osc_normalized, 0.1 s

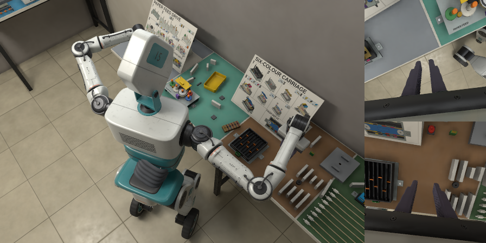R 218 -595 928, 6 -2 -100, -45 -90 -1, 39. L 470 260 937, 0 0 -100, -69 -72 0, 19. Base. Camera -543 -474 2150, 50 27 -82, 40 -92 -6

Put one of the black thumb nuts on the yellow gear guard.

[-0.082, -0.123, -0.008, 0.007, 0.014, 0.002, 0.39, 0.000, 0.000, 0.000, 0.000, 0.000, 0.000, 0.71, 0.000, 0.000, 0.000]
